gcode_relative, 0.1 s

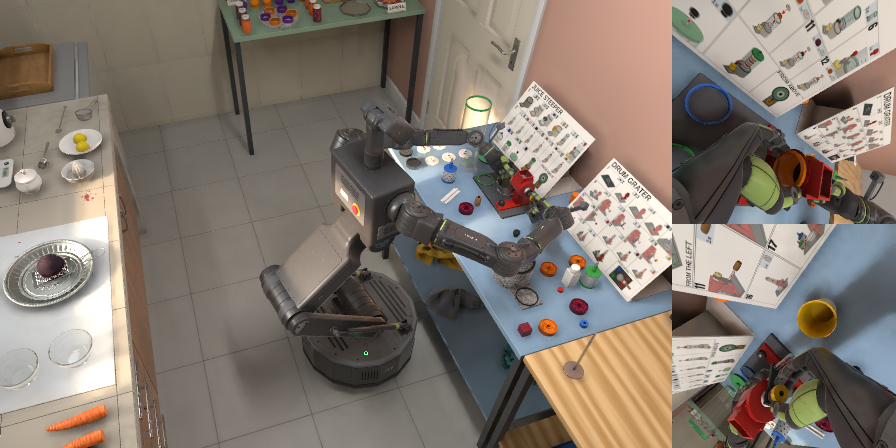R 592 -240 112, 21 98 0, 23 -5 -97, 18, tips 15 27 125, 24 60 125, 6 60 125, -10 43 56, -22 42 51. L 617 -116 115, -20 -98 -2, -73 13 67, 50, tips 15 -15 124, 24 -79 126, 7 -80 125, -10 -43 56, -22 -42 51. Base. Camera -804 -1212 1569, 34 60 -72, 87 -49 0

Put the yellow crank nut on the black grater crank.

T1 G91 G1 X0.6 Y3.1 Z0.0 A0.0 B0.0 C0.0 S3.5
T1 M100 (middle) 0.2 -1.4 -0.6
T2 G91 G1 X0.0 Y0.0 Z0.0 A0.0 B0.0 C0.0 S35.1
